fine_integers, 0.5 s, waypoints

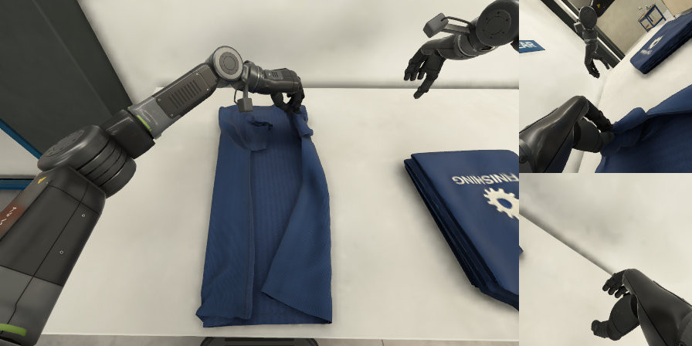R 673 -402 173, 10 -1 -100, 99 -10 10, 57, tips 15 10 124, 21 83 126, 4 83 125, -13 83 122, -28 86 109. L 652 -96 114, 23 -38 -89, -14 90 -42, 0, tips 16 -38 125, 21 -51 126, 7 -49 126, -12 -47 122, -28 -49 110. Base. Head 0 43. Camera 151 -2 467, 62 0 -79, 0 -100 0
67284,-40234,17332,22733,20568,956,5731,1470,1034,12427,2078,8271,12561,419,8259,12502,-1275,8318,12166,-2770,8566,10904,65162,-9588,11409,-2761,28640,-6137,0,1571,-3766,12478,2134,-5071,12576,657,-4922,12625,-1245,-4727,12152,-2789,-4890,10953,0,0,0,-10,7529

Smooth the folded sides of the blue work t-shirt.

67289,-40251,17328,22735,20565,956,5739,1477,1038,12429,2074,8267,12563,373,8274,12472,-1299,8376,12113,-2816,8481,10929,65089,-5077,7495,-1456,28622,-8531,0,1918,-6900,10955,1908,-3166,11673,492,-3860,12008,-1244,-4719,12151,-2780,-4887,10953,0,-5,-4,-11,7538
